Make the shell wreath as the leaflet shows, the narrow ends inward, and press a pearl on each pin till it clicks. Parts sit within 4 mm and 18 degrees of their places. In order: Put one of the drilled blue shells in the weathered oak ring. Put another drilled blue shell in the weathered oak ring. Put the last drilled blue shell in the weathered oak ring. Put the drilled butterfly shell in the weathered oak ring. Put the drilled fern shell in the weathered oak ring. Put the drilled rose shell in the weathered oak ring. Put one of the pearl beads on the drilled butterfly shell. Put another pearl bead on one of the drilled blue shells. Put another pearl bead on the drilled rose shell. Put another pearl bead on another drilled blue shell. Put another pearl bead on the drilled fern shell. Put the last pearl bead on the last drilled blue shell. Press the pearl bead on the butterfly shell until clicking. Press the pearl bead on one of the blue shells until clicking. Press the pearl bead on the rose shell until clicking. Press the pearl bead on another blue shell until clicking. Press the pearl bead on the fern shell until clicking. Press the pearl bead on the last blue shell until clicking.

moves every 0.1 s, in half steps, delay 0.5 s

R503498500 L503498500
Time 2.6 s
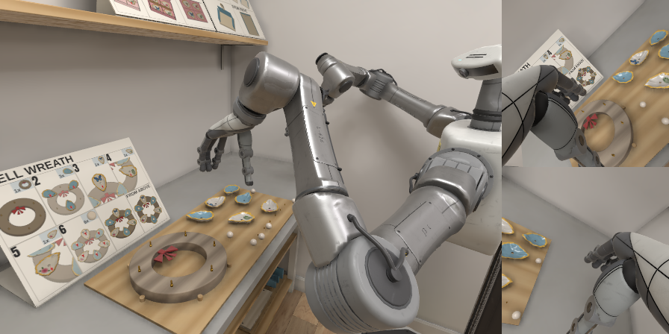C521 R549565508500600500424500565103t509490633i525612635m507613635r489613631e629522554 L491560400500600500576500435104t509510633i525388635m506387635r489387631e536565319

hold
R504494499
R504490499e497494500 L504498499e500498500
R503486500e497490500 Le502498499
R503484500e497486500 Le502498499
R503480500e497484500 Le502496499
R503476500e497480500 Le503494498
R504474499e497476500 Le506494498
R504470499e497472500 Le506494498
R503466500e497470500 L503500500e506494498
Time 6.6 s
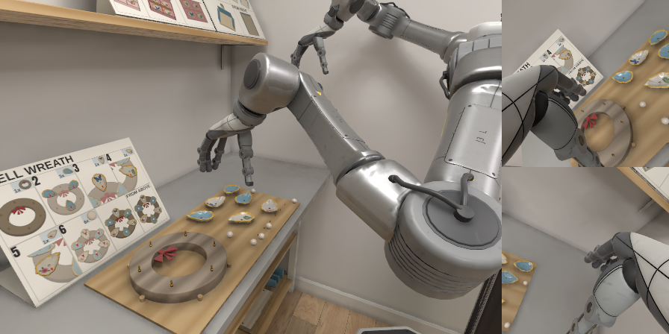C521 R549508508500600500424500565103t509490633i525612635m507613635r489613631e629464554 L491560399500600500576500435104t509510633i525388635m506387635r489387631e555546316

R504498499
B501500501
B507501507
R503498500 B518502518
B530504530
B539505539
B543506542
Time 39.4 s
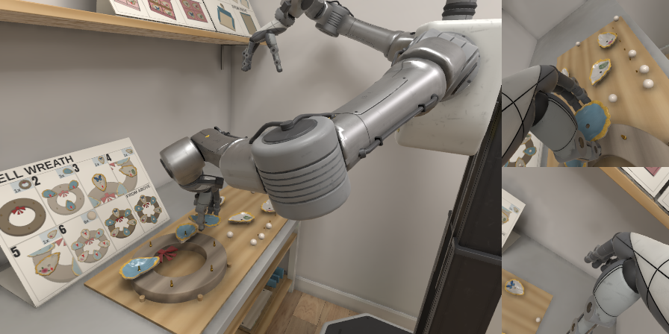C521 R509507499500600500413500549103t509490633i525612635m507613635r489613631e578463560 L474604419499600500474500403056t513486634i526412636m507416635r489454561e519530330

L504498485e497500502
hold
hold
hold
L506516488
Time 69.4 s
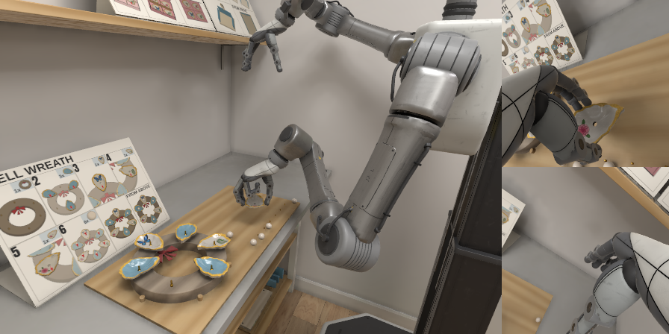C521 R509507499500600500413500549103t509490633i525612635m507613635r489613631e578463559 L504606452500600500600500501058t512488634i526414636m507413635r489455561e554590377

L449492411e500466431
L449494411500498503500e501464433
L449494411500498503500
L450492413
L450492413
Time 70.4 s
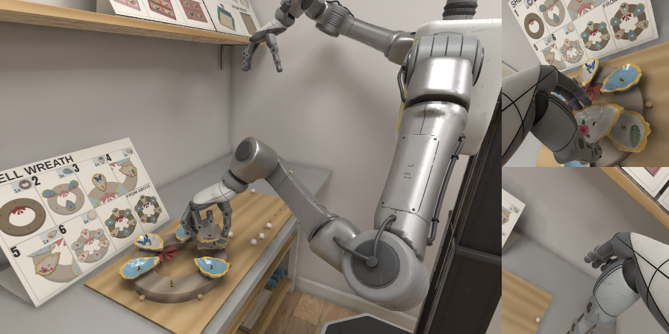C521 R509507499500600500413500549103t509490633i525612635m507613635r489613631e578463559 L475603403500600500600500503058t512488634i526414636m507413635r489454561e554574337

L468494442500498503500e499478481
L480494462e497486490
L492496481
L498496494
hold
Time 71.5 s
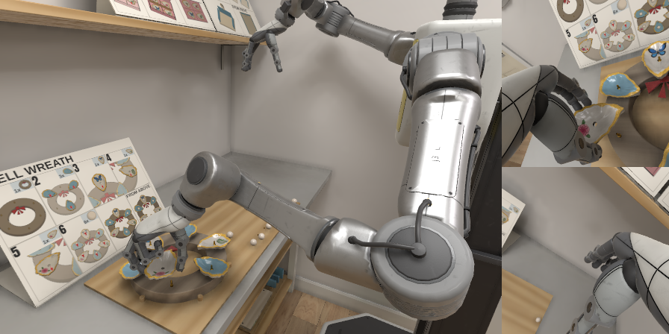C521 R509507499500600500413500549103t509490633i525612635m507613635r489613631e578463560 L456602372499600500600501505058t512488634i526414636m507413635r489454561e555559321

hold
L503498500502500499500
hold
L504500502
L510514510
L514532517
L514538517
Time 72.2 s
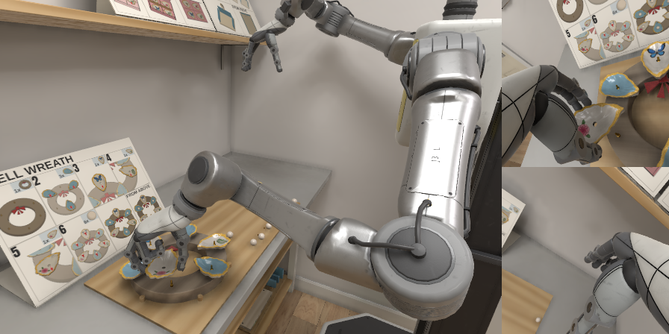C521 R509507499500600500413500549103t509490633i525612635m507613635r489613631e578463560 L457602372499600499600501505058t512488634i526414636m507413635r489454561e555559321

L512536513
L506528505
L504522502
L503518500
L503514500
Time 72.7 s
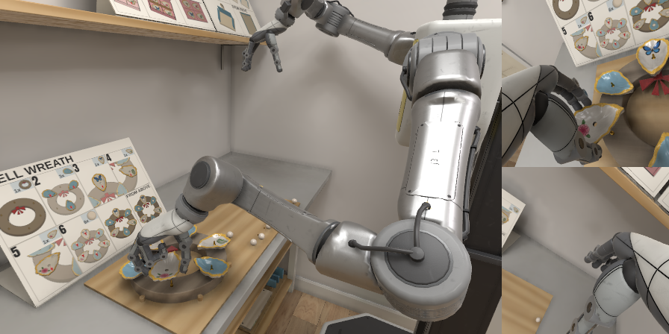C521 R509507499500600500413500549103t509490633i525612635m507613635r489613631e578463560 L458605374500600500600500505058t512488634i526414636m507413635r489454561e556562322

L503508500
L503502500
hold
hold
Lt501495500i500502500m500503500
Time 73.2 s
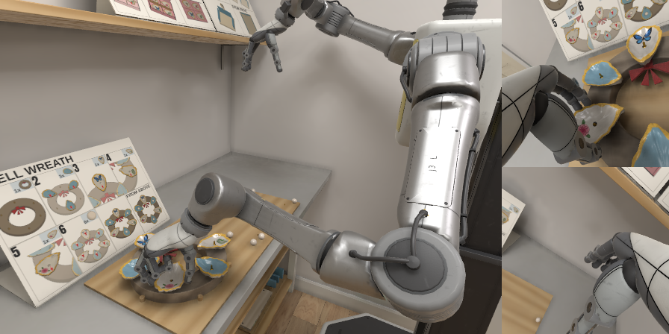C521 R509507499500600500413500549103t509490633i525612635m507613635r489613631e578463560 L459614375500600500600500505058t512488634i526414636m507413635r489454561e558566325

Lt500499500i500501500m500501500
Lt500501500i500499500m500499500
Li500499500
Lt500501500i500498500m500499500
Lt500501500m500498500
Lt499505500i500495500m500495500r500500501
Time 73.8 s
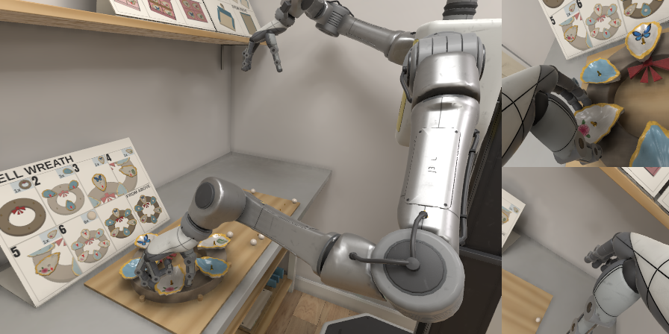C521 R509507499500600500413500549103t509490633i525612635m507613635r489613631e578463560 L459615375500600500600500505059t512488634i526414636m507413636r489454561e558566326

Lt499504500i500494500m500495500r500502505
Lt500502500r500503507
Lt500499500r500502507
Lr500501505
L503496500r500500503
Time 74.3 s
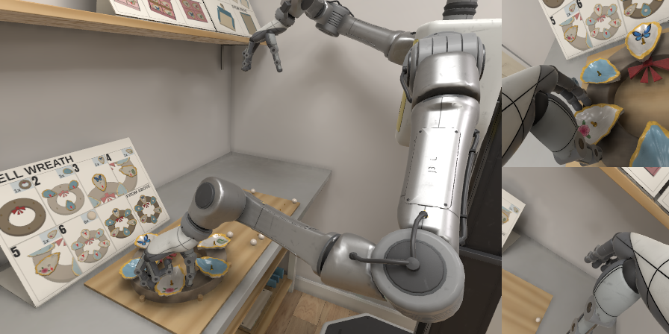C521 R509507499500600500413500549103t509490633i525612635m507613635r489613631e578463560 L459615375500600500600500505063t512490634i526412636m507411636r489454561e558566326

L503484500t500499500r500500502
L503462500
L504450502
L504450502
L503460500
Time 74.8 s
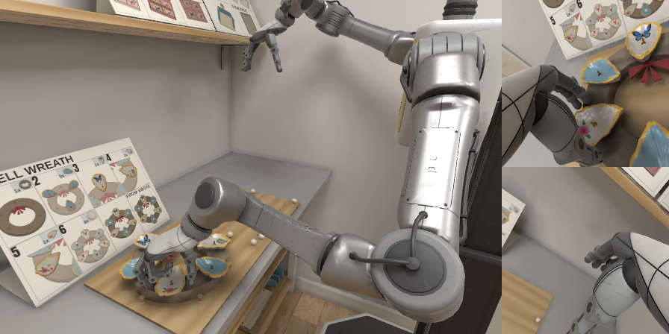C521 R509507499500600500413500549103t509490633i525612635m507613635r489613631e578463560 L459615375500600500600500505070t511493634i526407636m507407636r489457569e558566326

L503480500
hold
hold
hold
L514498527498510501500m500502500
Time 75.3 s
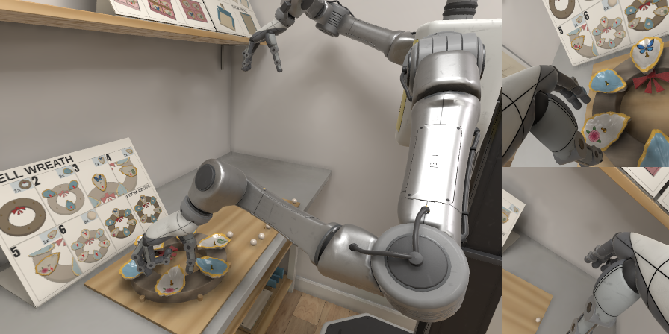C521 R509507499500600500413500549103t509490633i525612635m507613635r489613631e578463560 L459605376500600500600500505069t512492634i526407636m507406636r489457571e557563323

L529500553498522501500t501496500i500503500m500505500e492498503
L539500575500530500500t501493500i500507500m500509500
L544502589502536499500t502490500i500510500m500510500
L547504597502538499500t502489500i500511500m500511500
L549504595500538500500t502490500i500511500m500511500
L549502595502540499500t502490500i500506500m500506500
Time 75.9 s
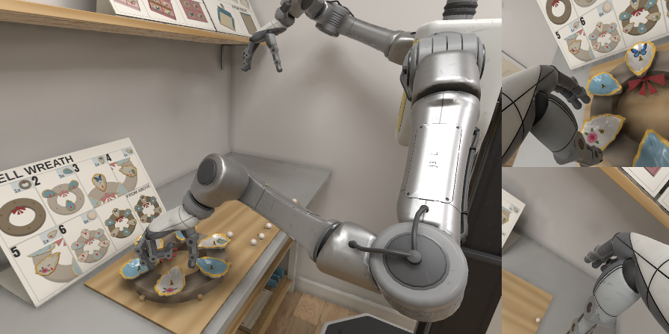C521 R509507499500600500413500549103t509490633i525612635m507613635r489613631e578463560 L461604379500600500600500500069t512492634i526407636m507407636r489457571e556562323

L548502594502540499500t500497500i500506500m500504500
L546502595502538499500t500497500
L549504595502538499500i499503499m500503499
L548512594502538499500t500493499i499504499m500504499r500500498
L545522586502536499500t500498500i500500499m500500499r500500501
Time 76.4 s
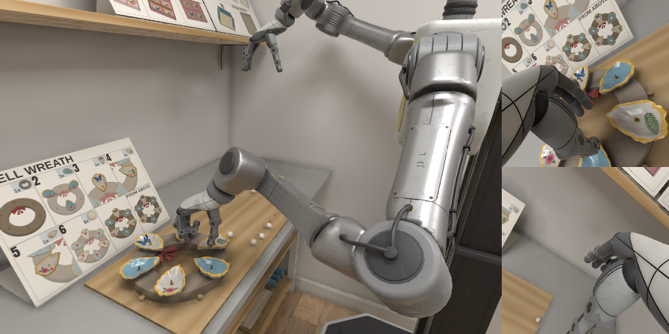C521 R509507499500600500413500549103t509490633i525612635m507613635r489613631e578463560 L472606404499600499594500467039t514478634i526422636m507424636r489457571e553564326

L529534558502524499500i500499500m500499500r500500501
L515542528502512499500
L510532510
L505514504
hold
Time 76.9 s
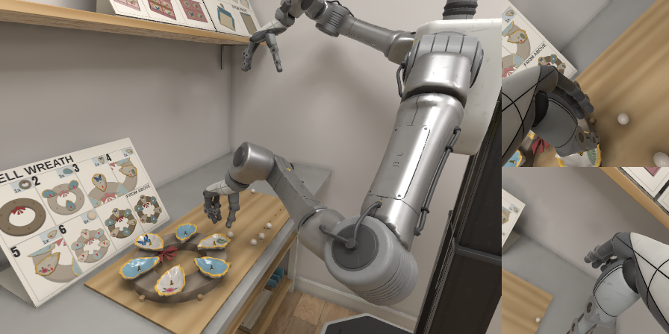C521 R509507499500600500413500549103t509490633i525612635m507613635r489613631e578463559 L484608429499600499577500436027t515471634i525428635m507428635r489457570e546567334

hold
hold
L504516502
L508532504
L508532504
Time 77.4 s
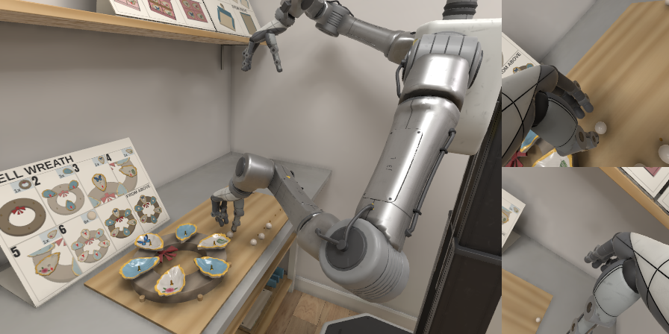C521 R509507498500600500413500549103t509490633i525612635m507613635r489613631e578463559 L487616435500600500571500429029t515472634i525426635m507427635r489457571e546571339

L504524502
L501514502
L503506500
L503500500
hold
hold
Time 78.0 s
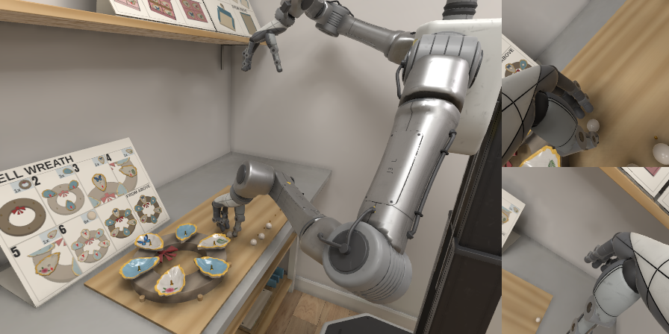C521 R509507499500600500413500549103t509490633i525612635m507613635r489613631e578463559 L488621436500600500571500430029t515472634i525426635m507427635r489457571e548573340

hold
Lt500498500i500501500m500501500
Lt501495500i500504500m500504500
hold
Lt501496500i500504500m500504500
Lt501496500i500504500m500504500
Lt501496500i500504500m500504500
Lt501496500i500504500m500504500
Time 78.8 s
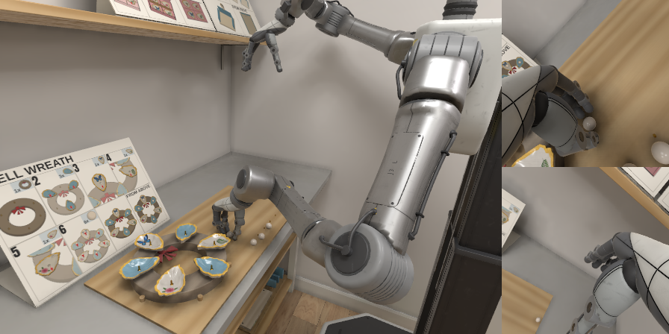C521 R509507499500600500413500549103t509490633i525612635m507613635r489613631e578463559 L488623436500600500571500430029t515472634i525426635m507427635r489457571e549574341

Lt500499500i500504500m500505500
Lt500501500i500504500m500499500
Lt500498500i501500500m500501500
Lt501491498i500501500m500502499r500500499
Lt501487497i499503499m500505498r500500497
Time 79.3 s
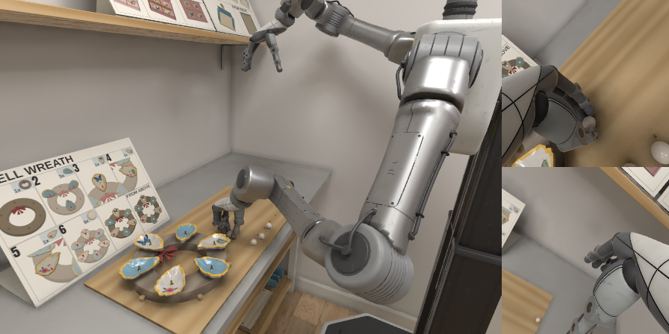C521 R509507499500600500413500549103t509490633i525612635m507613635r489613631e578463559 L488623436500600500571500430015t516465634i525433635m507433635r489457571e549574341

L503494500t501491497e490494497
L503470500t501491497i499505498m500505498r500500497
L500442500t501492497r500500497
L484426492t501492497r500500497
L464426484t501491497r500500497
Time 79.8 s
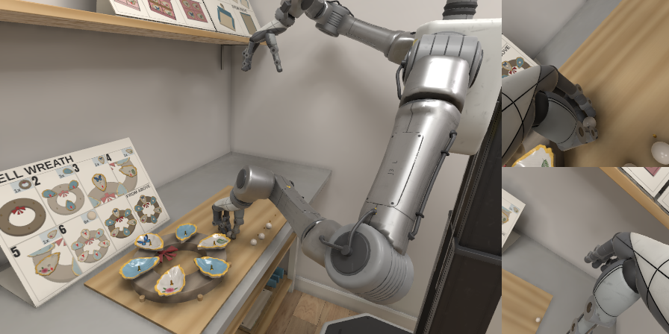C521 R509507499500600500413500549103t509490633i525612635m507613635r489613631e578463559 L488623436500600500571500430013t516464635i526435636m507435636r489457571e549574341

L436446472t501489497i499505498m499505498r500499497
L413472461t501491497r500499497
L401486455t501491497r500499497
L400490454t501490497
L400488454t501488496i499506498m500506497r500499498
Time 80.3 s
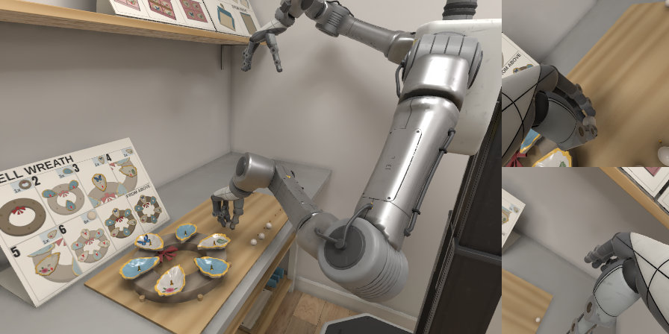C521 R509507499500600500413500549103t509490633i525612635m507613635r489613631e578463559 L486613435500600500571500430011t516462634i526435635m507435635r489457566e544569338

L401488455t501487496
L402488457t501487496r500498499
L407492456t501487496
L429504467t501488496i498507498
L458514479500500503500t501488496
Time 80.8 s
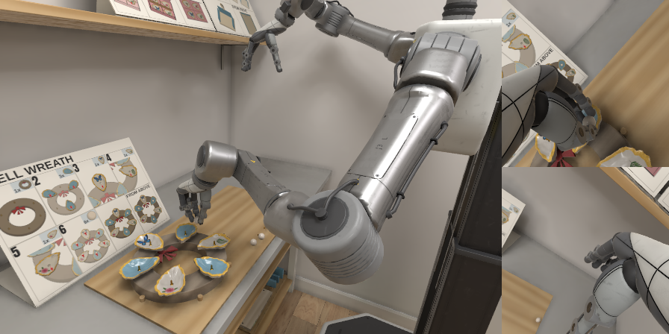C521 R508507499500600500413500549103t509490633i525612635m507613635r489613631e578463559 L463606425501600500571499429011t516462634i526435635m506436635r489455562e532557335

L480514490t500488496
Lt500488496
L503500500t500490497i499506498m500504498
Lt500492498i499505499m500503499
Lt500492498
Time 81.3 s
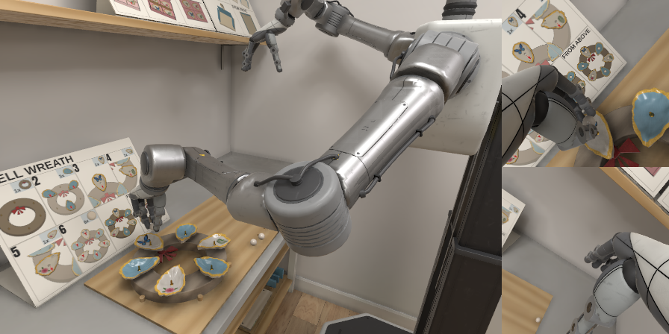C521 R509507499500600500413500549103t509490633i525612635m507613635r489613631e578463560 L438605413501600500571500429010t517462634i526435635m506436635r489453560e522548338

Lt500492498
L503500500t500492498i499505498
L508510501t500492498
L514520502t500492498
L514522502t500491497
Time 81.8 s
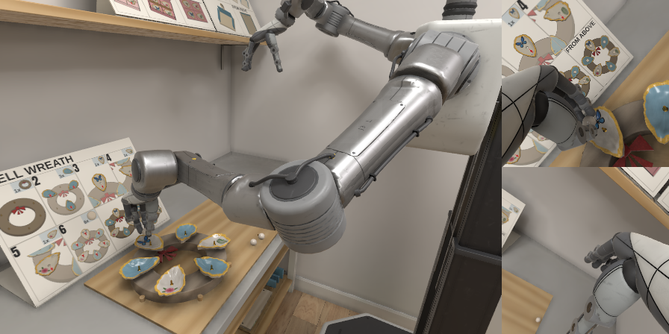C521 R509507499500600500413500549103t509490633i525612635m507613635r489613631e578463560 L435607411500600500571500429011t516462634i525435635m506436635r489453560e522548339

L508518501t500491498
L503516500t499491498
L503512500t499492498
L503506500t499492497
L503500500t499491497
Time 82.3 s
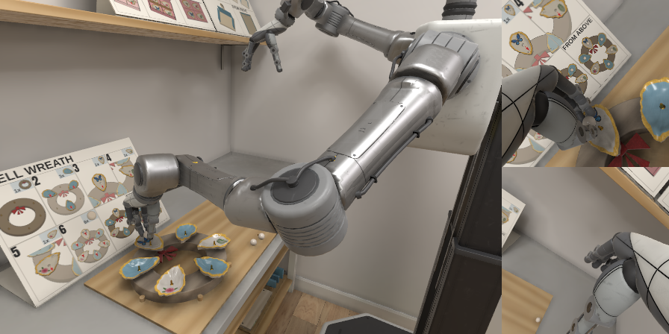C521 R509507499500600500413500549103t509490633i525612635m507613635r489613631e578463560 L436610412500600500571500429011t516463634i525435635m506436635r489453560e522550339

Lt499491497
Lt499492498
Lt499494498i499504499m500503499
Lt500498500i500501500m500501500
L503496500t500501500i500499500m500499500
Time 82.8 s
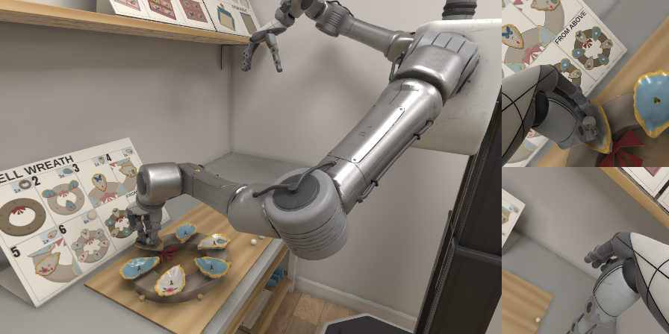C521 R509507499500600500413500549103t509490633i525612635m507613635r489613631e578463560 L437614412500600500571500429011t516462634i525435635m506435635r489453560e523552340

hold
Li500499500m500499500
Lt500501500i500499500m500499500
Lt500503500i500497500m500496500
Lt499507500i500492500m500493500r500501503
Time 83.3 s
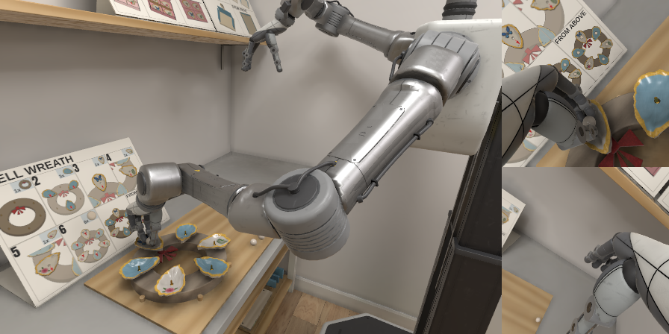C521 R509507499500600500413500549103t509490633i525612635m507613635r489613631e578463560 L437614412500600500571500429012t516463634i525435635m506435635r489453560e523552340

Lt499507500r500501506
Li500496500m500496500r500501506
Lt499503500r500501506
Lt500503500i500498500r500502505
Lr500502504
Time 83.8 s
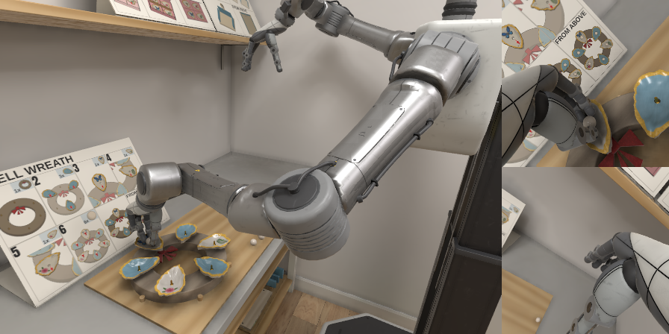C521 R509507499500600500413500549103t509490633i525612635m507613635r489613631e578463560 L436614412500600500571500429016t516465634i525433635m506433635r489453560e523552340

hold
L503492500t500503500i501498501
L506468501
L514446502t500501500
L546450509500496500500t500499500i500501500
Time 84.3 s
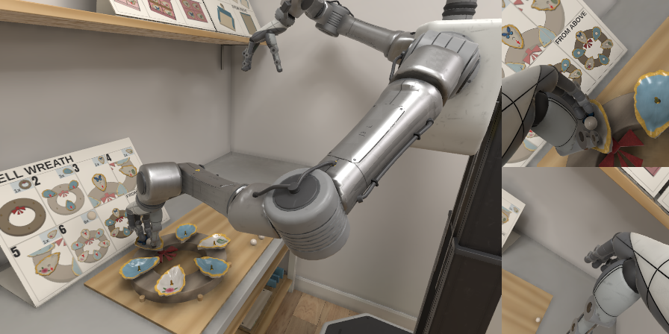C521 R509507499500600500413500549103t509490633i525612635m507613635r489613631e578463560 L436614412500600500571500429028t515471634i525427635m506427635r489456569e523552340

L579468517500492500500
L597486519500490500500
L607498522500488500500t500499500
L610504522500488500500
L608506523502488499500
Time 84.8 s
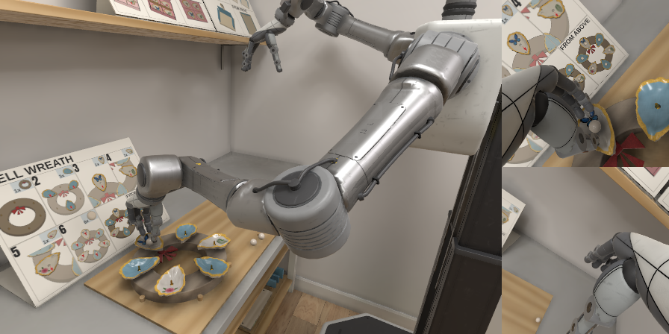C521 R508507499500600500413500549103t509490633i525612635m507613635r489613631e578463560 L437608412500600500571500429032t515474634i526425636m506426635r489457571e523549338

L608508523500490497500
L611506524499490498500
L611506524499488498500
L610508522499488498500
L604516521500490500500
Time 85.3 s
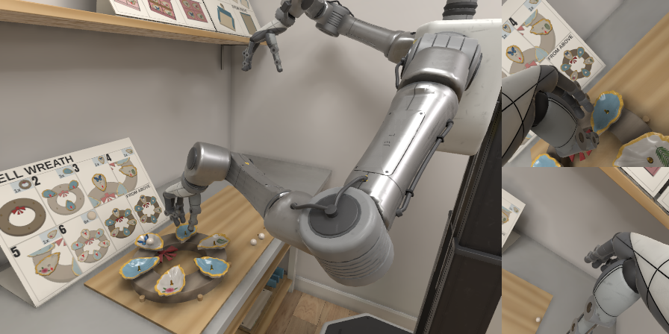C521 R509507499500600500413500549103t509490633i525612635m507613635r489613631e578463560 L462604417499600500577501437030t515472634i526426636m506426635r489457571e536556330

L594526521500492500500
L565538515499494498500
L533542508
L512532503
L506516501
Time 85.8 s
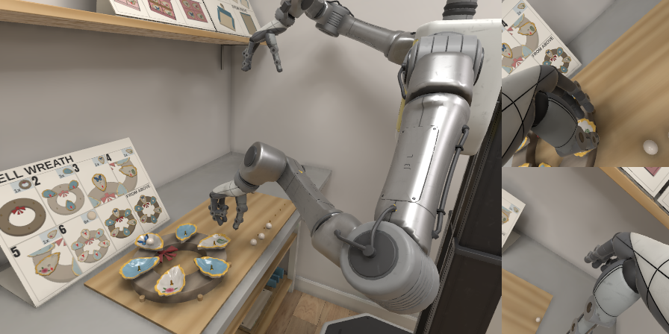C521 R509507499500600500413500549103t509490633i525612635m507613635r489613631e578463560 L491606423499600500584501446030t515472634i526426636m506426635r489457571e553568331

hold
L503498500
hold
hold
L502514503
